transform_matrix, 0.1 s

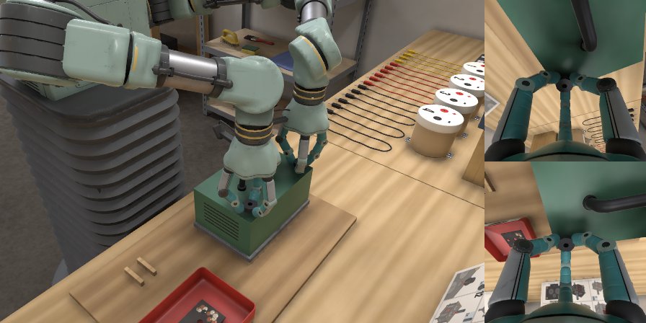R 556 -36 142, 0 0 -100, 64 77 0, 20, tips 0 -18 146, 17 10 146, -14 9 146. L 552 136 141, 0 0 -100, -100 -7 0, 20, tips 0 17 146, 16 -9 146, -17 -10 145. Base. Camera 869 -458 632, -50 63 -60, 77 63 2
right matrix: -0.767 0.642 0.002 0.556 0.642 0.767 -0.001 -0.036 -0.003 0.000 -1.000 0.142; gripper: 0.020; thumb: 0.000 -0.018 0.146; index: 0.017 0.010 0.146; middle: -0.014 0.009 0.146
left matrix: 0.070 -0.998 -0.004 0.552 -0.998 -0.070 0.000 0.136 -0.001 0.004 -1.000 0.141; gripper: 0.020; thumb: 0.000 0.017 0.146; index: 0.016 -0.009 0.146; middle: -0.017 -0.010 0.145
base: 0.000 0.000 0.000

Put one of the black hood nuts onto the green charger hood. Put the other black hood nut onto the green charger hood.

right matrix: -0.853 0.522 0.002 0.555 0.522 0.853 -0.001 -0.035 -0.002 0.000 -1.000 0.142; gripper: 0.008; thumb: 0.000 -0.019 0.146; index: 0.018 0.010 0.146; middle: -0.015 0.009 0.146
left matrix: 0.209 -0.978 0.003 0.553 -0.978 -0.209 0.002 0.137 -0.001 -0.003 -1.000 0.141; gripper: 0.007; thumb: 0.000 0.018 0.146; index: 0.017 -0.009 0.146; middle: -0.018 -0.010 0.145
